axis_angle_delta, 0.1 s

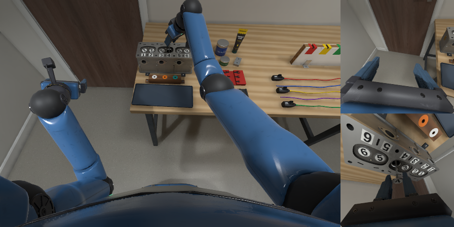R 808 -20 169, 42 33 -85, -63 78 -2, 30. L 514 366 211, 80 29 -53, 15 -94 -29, 94. Camera 98 -2 671, 51 -1 -86, -3 -100 0

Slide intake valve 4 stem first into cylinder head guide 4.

right position: 0.0 0.0 -0.3; rotation: -0.51 -0.86 -0.08 0.2; gripper: 0.0
left position: 0.0 0.0 0.0
